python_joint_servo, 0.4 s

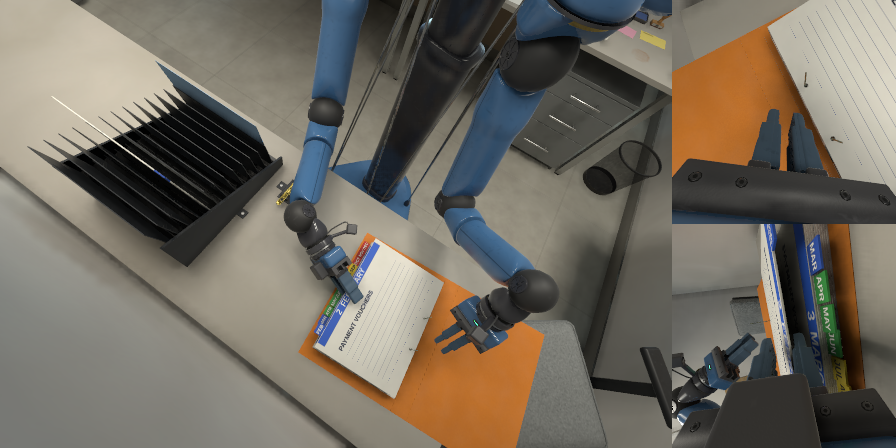R joints -34 23 76 60 -55 19, 522 271 55, 13 94 -32, 8 -33 -94, 22. L joints 47 12 120 25 -107 123, 456 486 81, 54 -1 -84, -34 -92 -20, 13. Torso joints 607. Base. Camera 681 260 760, -34 -19 -92, -69 71 11
right.servo_j([-0.591, 0.407, 1.322, 1.041, -0.960, 0.324])
right.gripper.move(0.022)
left.servo_j([0.816, 0.213, 2.089, 0.433, -1.869, 2.140])
left.gripper.move(0.013)
torso.move(0.607)
base.move(0.000, 0.000, 0.000)

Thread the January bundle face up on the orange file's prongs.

right.servo_j([-0.457, 0.379, 1.431, 1.002, -1.157, 0.286])
left.servo_j([0.769, 0.217, 2.101, 0.531, -1.903, 2.196])
